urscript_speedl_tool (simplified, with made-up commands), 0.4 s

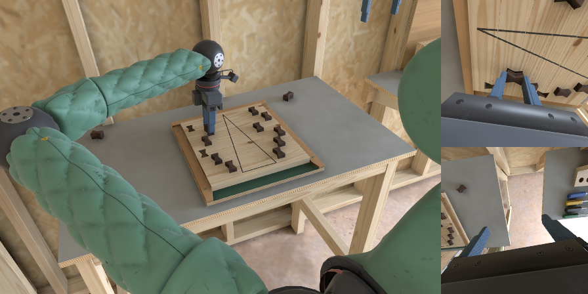R 463 362 1103, 0 100 0, 90 0 44, 110. L -71 585 877, -6 100 -8, 35 -5 -94, 33. Camera 641, -4 61 79, 100 6 0

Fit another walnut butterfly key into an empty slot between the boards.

right: speedl(in_tool([0.000, -0.001, 0.000, 0.00, 0.00, 0.00]), a=5)
right: rq_move(0)
left: speedl(in_tool([0.007, -0.009, 0.004, 0.02, 0.01, 0.02]), a=5)
left: rq_move(201)
